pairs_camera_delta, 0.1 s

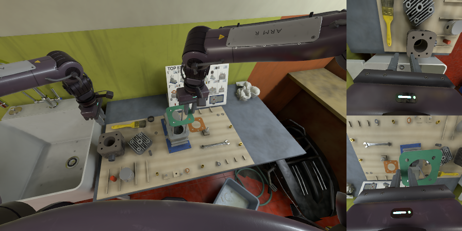R 70 -19 555, 0 61 79, -97 20 -16, 20. L -339 20 621, -1 61 79, 14 78 -60, 30. Base. Head 3 52. Camera 1495, 0 -61 -79

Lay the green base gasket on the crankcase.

R: position x=-5 y=-8 z=+16 rotation rx=+0.1 ry=+0.0 rz=+0.0 grip=-19 | L: position x=+0 y=+0 z=+1 | base forward=+0 left=+0 turn_left=+0.0 | head pan=-0.1 tilt=+0.0
